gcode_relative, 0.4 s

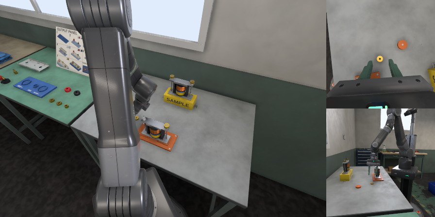R 477 -171 884, 39 16 -91, 54 -84 8, 47. Base. Head -27 47. Camera -97 -37 1508, 61 -31 -73, -45 -89 0

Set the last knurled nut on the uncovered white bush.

G91 G1 X8.9 Y4.9 Z-18.0 A0.9 B-1.6 C4.8 S46.6
